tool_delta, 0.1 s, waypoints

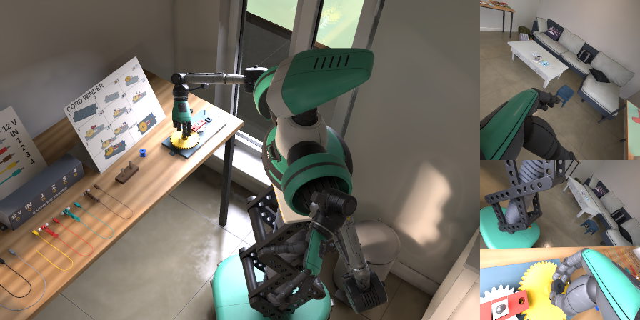R -110 1548 1640, -2 100 -3, 19 -3 -98, 17, tips 15 31 124, 24 62 125, 7 64 126, -10 43 56, -22 42 51. L 159 1044 656, -84 53 -14, -26 -15 95, 96, tips 15 12 123, 21 -106 124, 4 -106 125, -13 -107 122, -28 -104 102. Base. Camera 1613, 6 72 69, 100 -8 0

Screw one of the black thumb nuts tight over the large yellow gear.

R503495498501498585485t503516495i499492497m499489495r500500500l501499501 L500500499500500500500 B500500500
